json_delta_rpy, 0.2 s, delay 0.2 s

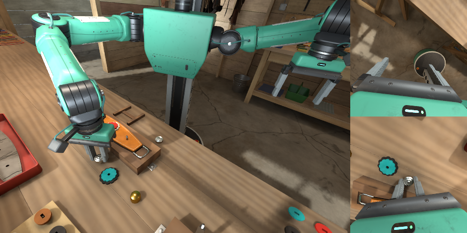R 690 -67 22, 0 0 -100, 20 -98 0, 27. L 415 474 216, 0 0 -100, 0 -100 0, 110. Base. Camera 938 207 430, -78 -16 -60, -27 96 8

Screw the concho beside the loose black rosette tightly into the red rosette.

{"right": {"position": {"x": -15.7, "y": -2.5, "z": 38.1}, "rotation": {"roll": 0.1, "pitch": -0.1, "yaw": 9.1}, "grip": 0.00}}
